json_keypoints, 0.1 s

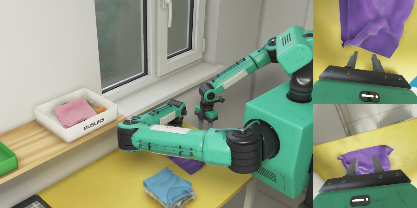R 583 -174 853, 0 1 -100, -100 -1 0, 44. L 573 50 857, 1 1 -100, -99 -13 -1, 44. Base. Camera -458 1077 1907, 65 -58 -49, -67 -75 0
{"right": {"points": [582.7, -175.0, 973.5, 614.9, -174.1, 853.5, 550.5, -174.5, 853.5]}, "left": {"points": [572.0, 49.1, 976.6, 541.0, 45.8, 856.4, 604.7, 54.2, 856.9]}, "base": [0.0, 0.0, 0.000]}

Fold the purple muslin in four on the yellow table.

{"right": {"points": [579.6, -175.3, 970.5, 611.7, -174.4, 850.5, 547.3, -174.7, 850.5]}, "left": {"points": [568.2, 47.6, 972.7, 536.8, 47.1, 852.5, 601.1, 49.9, 853.0]}, "base": [0.1, 0.0, 0.000]}
